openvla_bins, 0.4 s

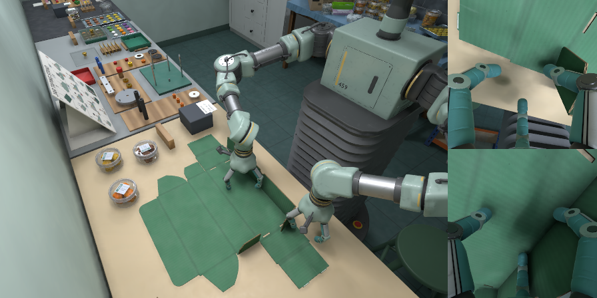R 68 113 988, 3 69 72, 85 -39 35, 100, tips 0 -58 147, 50 29 147, -50 30 147. L 259 236 826, 1 70 72, -99 -6 8, 70, tips 0 42 145, 37 -22 145, -38 -21 145. Base. Camera 805, -2 -70 -72

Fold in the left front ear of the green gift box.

128 128 128 128 128 128 180 128 128 128 128 128 128 128 128 128 116 101 154 128 128 128 126 128 128 128 128 128 128 128 128 128 128 128 128
